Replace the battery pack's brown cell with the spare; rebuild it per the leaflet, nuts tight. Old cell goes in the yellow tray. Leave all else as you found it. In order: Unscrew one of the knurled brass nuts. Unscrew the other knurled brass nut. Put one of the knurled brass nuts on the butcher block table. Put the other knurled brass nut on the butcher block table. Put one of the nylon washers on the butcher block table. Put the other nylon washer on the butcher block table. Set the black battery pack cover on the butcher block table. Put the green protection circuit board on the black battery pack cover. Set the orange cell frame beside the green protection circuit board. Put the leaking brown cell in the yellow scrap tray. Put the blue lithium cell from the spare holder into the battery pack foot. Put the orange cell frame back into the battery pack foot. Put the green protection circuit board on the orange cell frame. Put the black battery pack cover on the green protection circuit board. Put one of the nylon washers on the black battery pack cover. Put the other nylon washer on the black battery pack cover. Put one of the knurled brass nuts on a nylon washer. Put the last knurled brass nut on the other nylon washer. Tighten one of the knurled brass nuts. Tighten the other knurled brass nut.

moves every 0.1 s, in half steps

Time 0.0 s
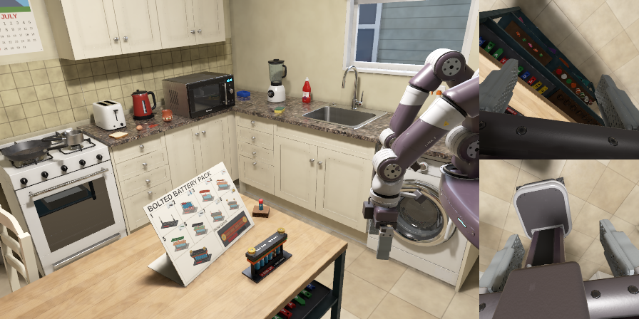C524 R622665519499600500517500599094e655547517 L583648433500600500483500401094e634543426

R502498500 L502498500
R502494500 L502492500
R502480500e502482500 L502478500e502482500
R504462499e502464500 L502462500e502464500
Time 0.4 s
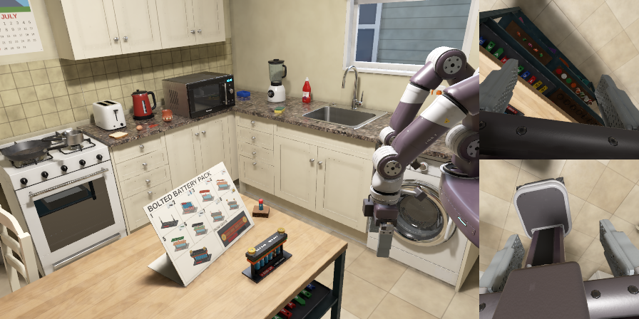C524 R622662519499600500517500599094e656545517 L583645433500600500483500401094e634542426

R502450500e504452499 L504450499e502454500
R502450500e504454499 L504450499e504454499
R502454500e502456500 L502454502e500456500
R502462500e494460501 L502462502e496460501
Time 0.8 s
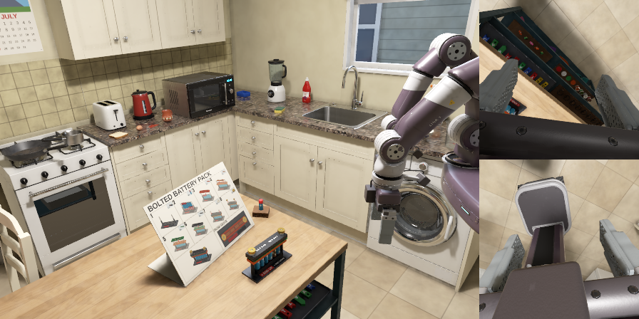C524 R622652519499600500517500599094e656536517 L583635433500600500483500401094e635532426

R502476500e488470502 L502476500e492468501
hold
hold
hold
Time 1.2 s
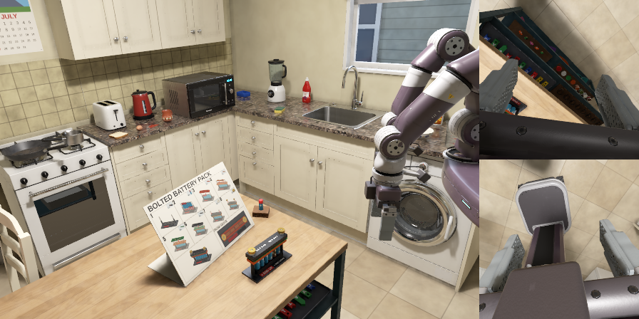C524 R622651519499600500517500599094e655532517 L583633433500600500483500401094e633528426

hold
hold
B503502497
B511507489
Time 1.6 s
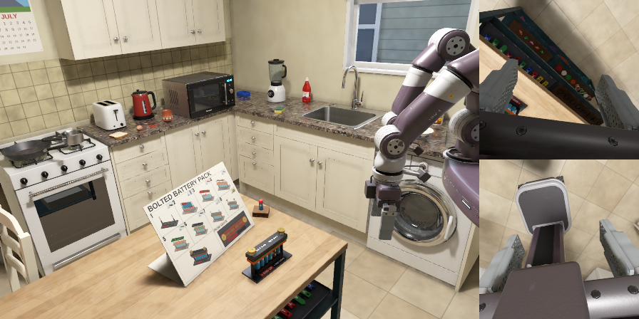C524 R622650519499600500518500598094e655532517 L583633433499600500482500402094e633528426

B523513478
B535520467
B545525459
B551529453
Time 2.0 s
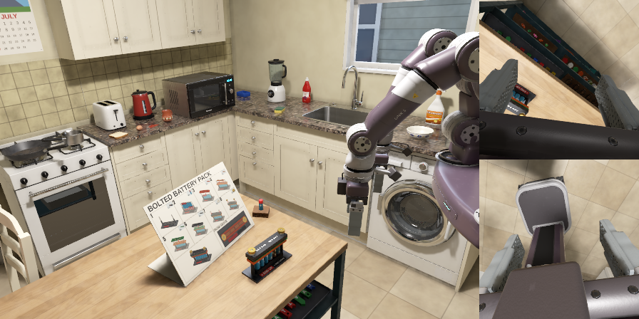C524 R611650520499600500527500596094e645532515 L563633439499600500473500404094e615528426

B554530449
B555530448
R505498502 B552528451
B545525458
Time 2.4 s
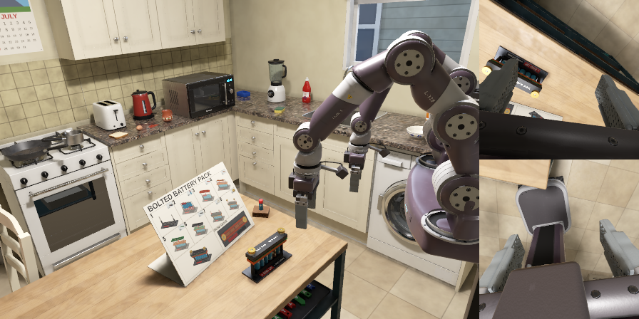C524 R594651524500600500541500591094e628532513 L535633450500600500459500409094e586528430

B535520466
B525514476
B513507488
hold
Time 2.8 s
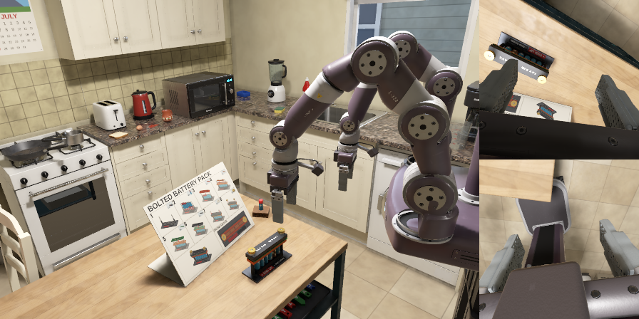C524 R588651526500600500547500588094e620532513 L524633456500600500454500411094e572528434

hold
hold
hold
hold
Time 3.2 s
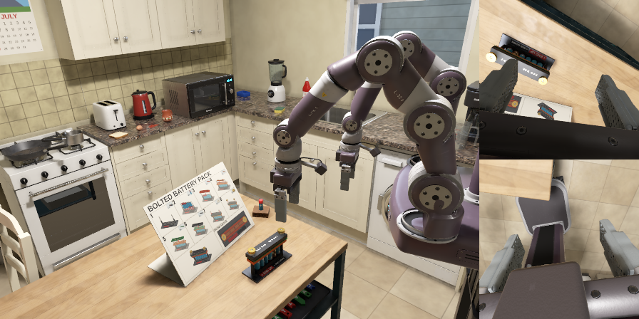C524 R590650526499600500546500589094e620532514 L526633456500600500454500411094e572528434

hold
hold
hold
R484504490500500500495 L494512510500524500494
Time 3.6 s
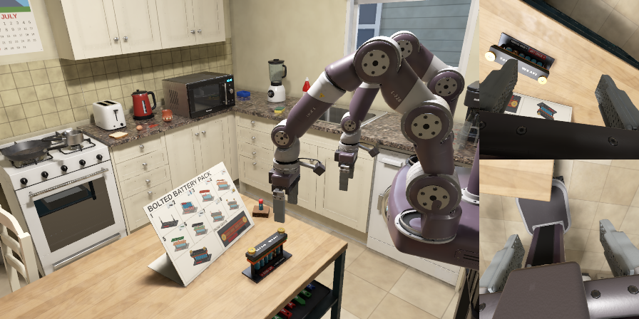C524 R589651526499600500547500589094e620532514 L525633456500600500452500412094e572528434

R455510483500500500486 L479530520500550500485
R429518476 L469544527500568500500
R412522469500500500491 L466546529500576500491
R404524467 L464548530500580500500
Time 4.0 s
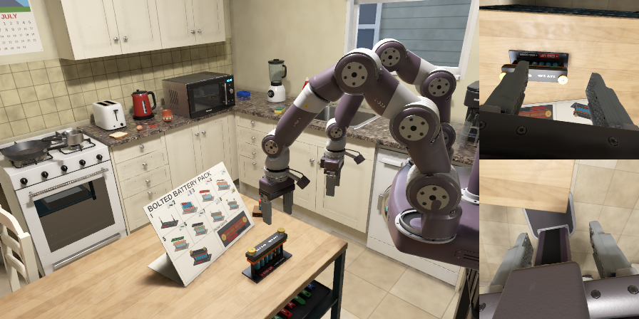C524 R573655520500600501547499589071e609537512 L519642462500600500416500446070e563534439

R405524464498500501491 L466546531501580502492
R406522463 L469546532503580501500
R406522463499500503490 L469546532503580501492
R406524466 L468546530501580502500
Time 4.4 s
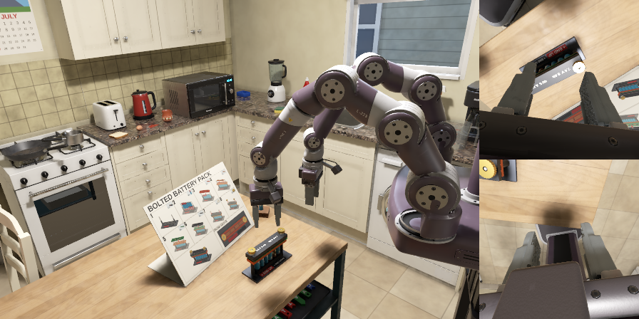C524 R553660513501600500547499589052e595545509 L511653469500600500400500502054e554544445

R404524467499500503492 L466546531501580502491
R406522466 L466546534501580502500
R410522466499500503495 L467546533501578502494
R430518473 L474540527501568502500
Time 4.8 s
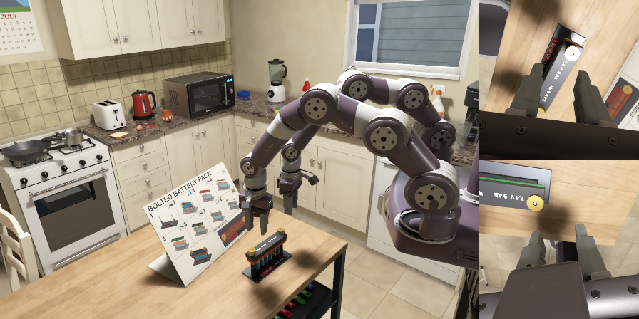C524 R534665506501600500547500588039e584557505 L504663475500600500417500556039e547555451

R451512480 L480530522501556502500
R475504491 L489514513501532502500
hold
hold
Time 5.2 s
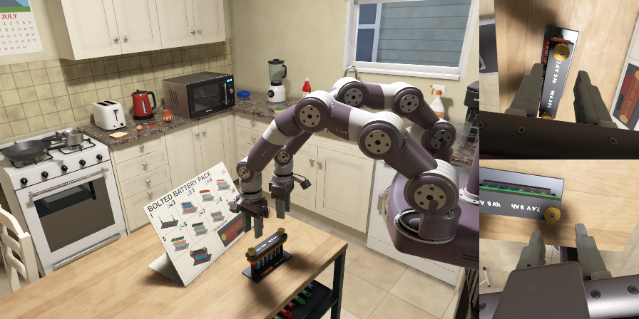C524 R528666504500600500547500588039e580562503 L501666478500600500430500571039e545560453

L504498500500500500500
R502498499
hold
hold
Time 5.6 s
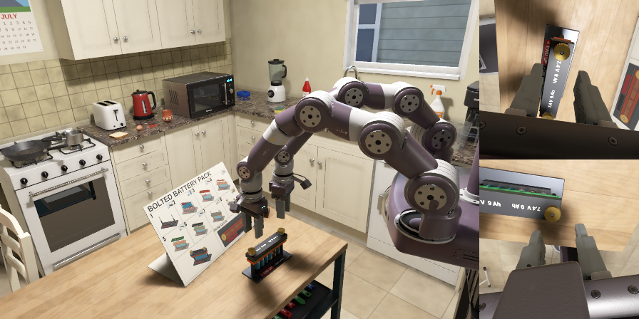C524 R528666504500600500547500588039e580562503 L501666478500600500430500571039e545560453

L502498499
R504496500 L504496498
hold
L504496500
R503498501
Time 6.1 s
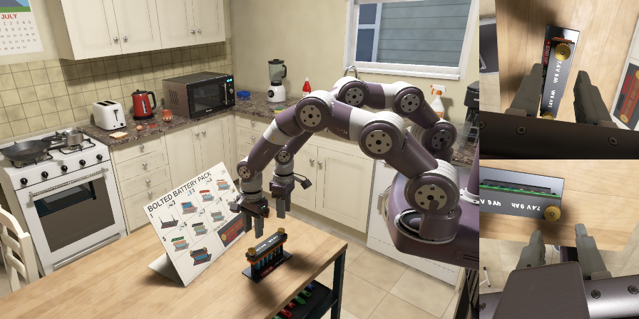C524 R529666504500600500547500588039e580562503 L502666477500600500430500571039e545559453

hold
hold
R495504494 L494504497
R487512489501500497500 L487514493
R490528489 L490532494
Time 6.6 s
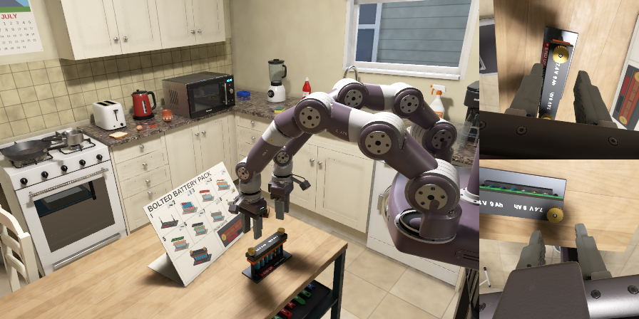C524 R527667503500600500547500588039e579564503 L500667477500600500430500571039e544561452

R495544496 L498546496
R503556501 L503554501
R505558502 L504556500
R504548503 L503546501
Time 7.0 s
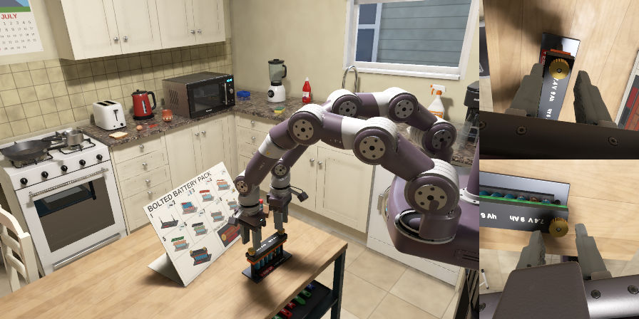C524 R526678502501600500547499588039e576572502 L499678477500600500430500571039e540569454

R503534501 L503534501
R502518499 L503518501
R504508498 L504508500
R504502500
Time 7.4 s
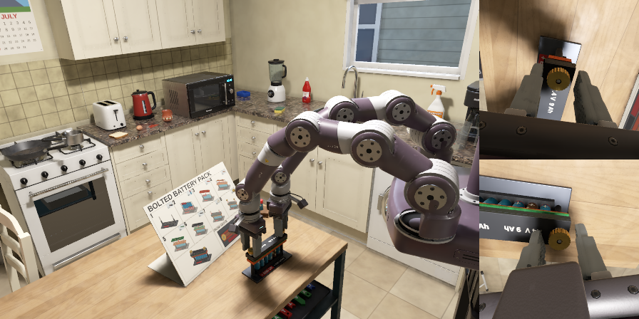C524 R526683502501600500547499588039e574576502 L499684477500600500430500571039e539573454

hold
R503498501500500500478 L502498499501500502478
hold
L503498501500500500500
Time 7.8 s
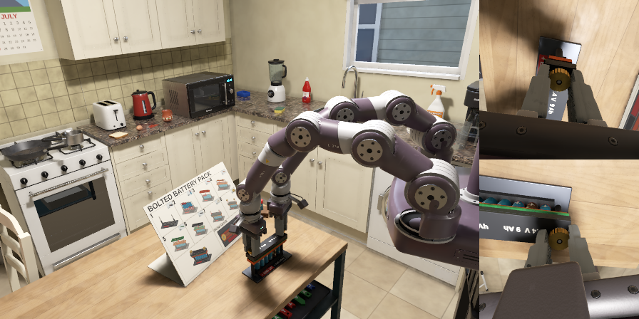C524 R526683502501600500547499588025e574576502 L500684477500600500430500571025e539573454

hold
hold
R503498501501500502490 L503498501500500500490
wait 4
R503498501500500500500
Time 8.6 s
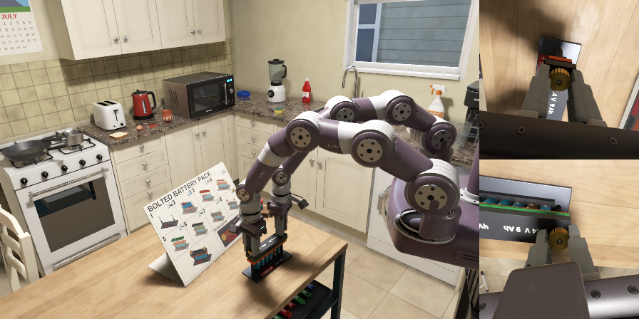C524 R526683502500600500547500588025e575576502 L500684477500600500430500571025e539573454

hold
hold
R503498501500458500500 L504498503500466500500
R503498501498416501500 L504498503500432500500
R503498501498398501500 L503498501500416500500
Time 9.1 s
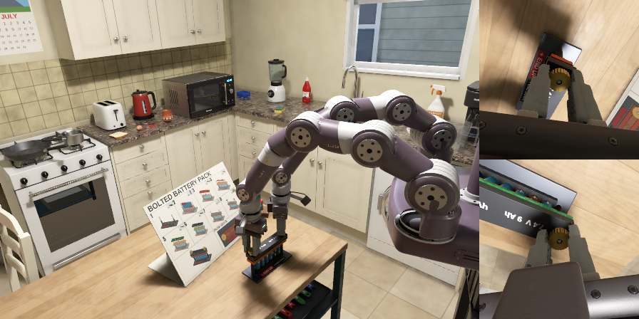C524 R526683503500600501510499600025e575576502 L500684477500600500412500547025e539573454

R502498499497398499500 L503498501500416500500
R502498499497396499500 L503498501500416500500
R502498499497396499500 L503498501500416500500
R502498499497398499500 L504498503500416500500
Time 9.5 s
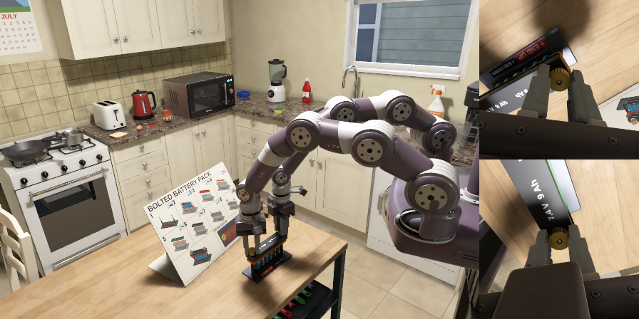C524 R526683503500600501439500579025e574576502 L500684477500600500401500487025e539573454

R502498499497398499500 L504498503500416500500
R502498499497398499500 L504498503500416500500
R504498498497396499500 L503498501500418500500
R504498498497396499500 L503498501500418500500
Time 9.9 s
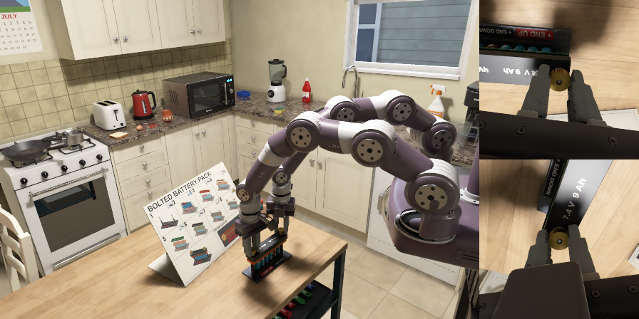C524 R526683503500600501401500517025e575576502 L500684477500600500426500433025e539573454

R504498498497398499500 L503498501500416500500
R504498498497398499500 L504498503500416500500
R504498498497396499500 L504498503500416500500
R504498498497396499500 L503498501500416500500
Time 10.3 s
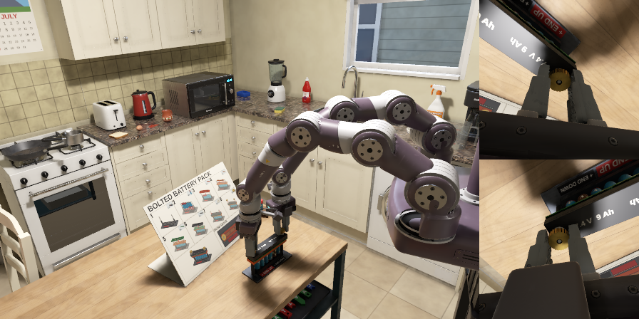C524 R526683503500600501417500445025e575576502 L500684477500600500478500402025e539573454

R504498498497404499500 L503498501500422500500
R504498500497440499500 L503498501500450500500
R504498500500476500500
R504498500500496500500
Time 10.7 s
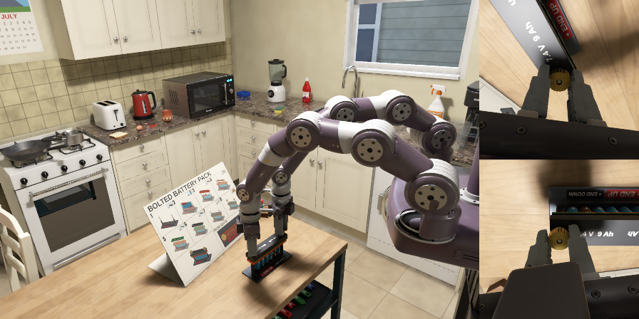C524 R526683502500600501442501418025e575576502 L500684477500600501508501400025e540573454

hold
R503498501500508500511 L503498501500508500510
R503498501500546500500 L503498501500546500500
R503498501500586500500 L503498501500588500500
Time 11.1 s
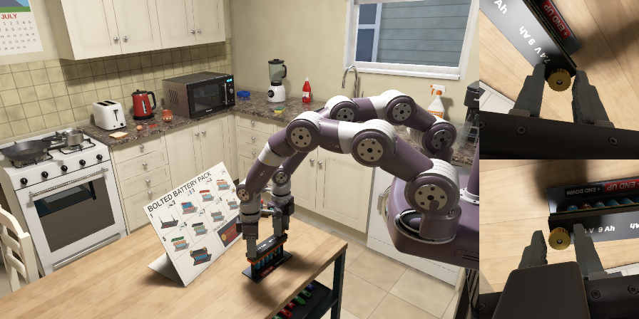C524 R526683503500600500426500433036e575576502 L500684477500600501486500401035e540573454

R503498501500608500500 L503498501500610500500
R502498499502612499500 L503498501500614500500
R502498499503612501500 L503498501500614500500
R502498499503610501500 L502498499500614500500
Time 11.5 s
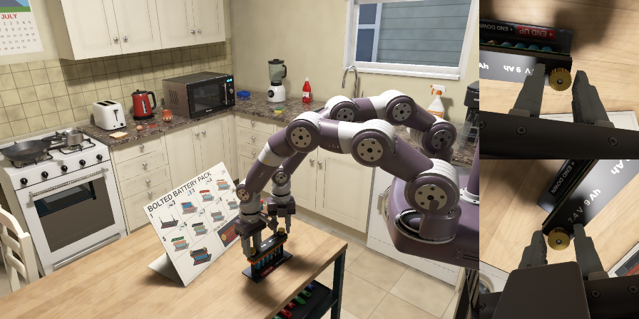C524 R526683502500600500400500508036e575576502 L500684477500600500417500444035e540573454

R503498501500610500500 L502498499500614500500
R503498501500610500500 L503498501500614500500
R503498501502612499500 L503498501500614500500
R503498501502612499500 L504498500500612500500
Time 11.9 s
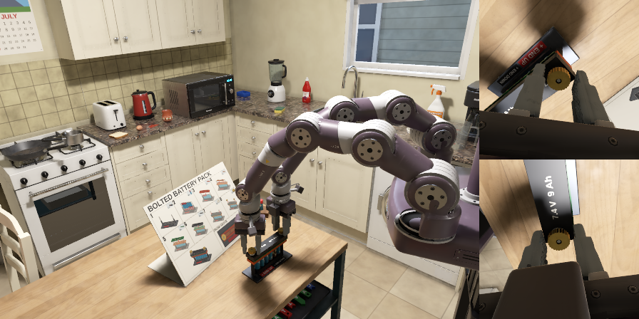C524 R526683503501600500437500577036e575576502 L500684477500600500403500523035e539574454

R503498501502612499500 L504498498501612502500
R504498500503612501500 L502498499501614502500
R504498498501610502500 L503498501500614500500
R502498499500610500500 L503496501500614500500
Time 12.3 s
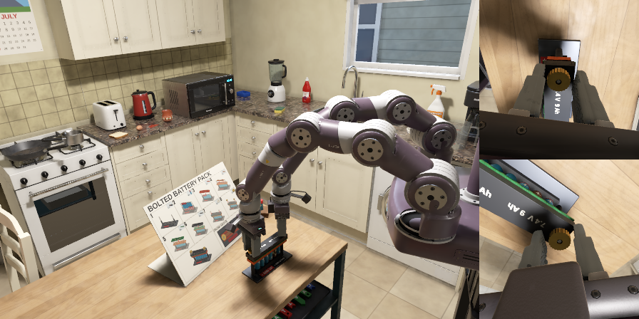C524 R527683502500600500512500599036e575576502 L500684477500600500451500587035e540574454

R501498502500612500500 L503498501500614500500
R503498501502596499485 L502498499500598500486
R504498500500520500500 L502498499500522500500
R503498501498440501500 L503496501501438502500
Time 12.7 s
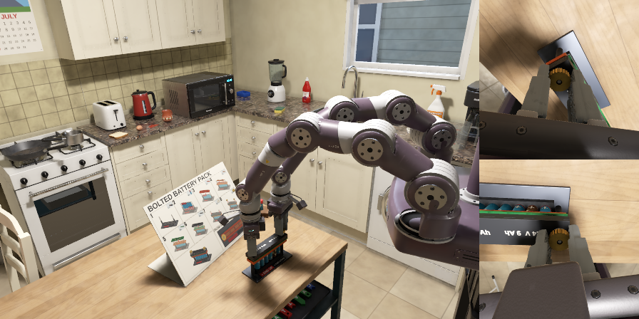C524 R526683503501600500549500587025e575576502 L500684477500600500488500599025e540574454

R503498501498398501500 L503496501501394502500
R503498501498388501500 L503496501500386500494
R503498501498388501495 L502496499500386500500
R503498501498388501500 L502496499500386500500
